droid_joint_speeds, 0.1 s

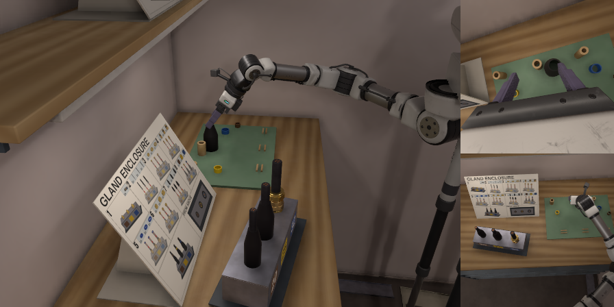R joints 49 92 -76 86 -109 74 35, 928 -55 146, 57 4 -82, 5 -100 -1, 80. Torso joints 626. Base. Camera 563 1127 708, 22 -84 -49, -97 -24 -1

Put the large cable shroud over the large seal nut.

[0.02, -0.12, 0.09, -0.30, 0.37, -0.16, -1.05, 0.27, 0.000, 0.000, 0.000, 0.00]
